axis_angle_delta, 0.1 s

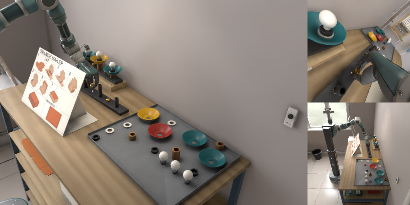R 129 -656 67, 0 1 -100, -80 -59 0, 13, tips 14 31 125, 24 59 125, 6 59 125, -11 43 56, -22 42 51. Base. Camera -1231 -330 787, 76 -40 -52, -45 -89 3

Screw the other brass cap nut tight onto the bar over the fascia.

position: 0.0 0.0 0.0; gripper: 0.0; thumb: 0.2 1.0 -0.3; index: -0.2 -0.6 -0.2; middle: 0.0 -0.4 -0.2; ring: 0.0 0.0 0.0; little: 0.0 0.0 0.0
base: 0.0 0.0 0.0
